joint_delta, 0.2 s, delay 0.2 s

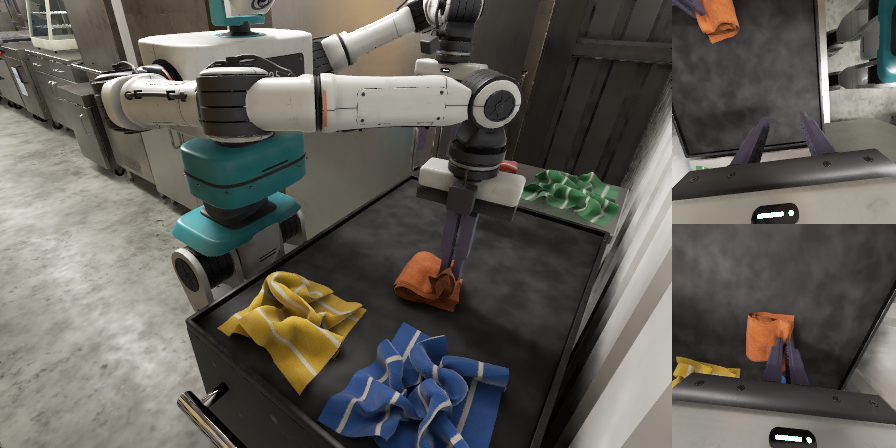R joints 99 5 -98 48 -79 91 -54, 593 -67 1016, 0 -1 -100, 99 11 0, 6. L joints 122 44 -106 103 -64 88 -34, 435 185 1107, 0 -9 -100, -100 0 0, 57. Torso joints 401. Base. Camera 732 -537 1382, -52 67 -53, 79 62 0

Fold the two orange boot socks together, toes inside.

R486508493516483465509499 B500500500
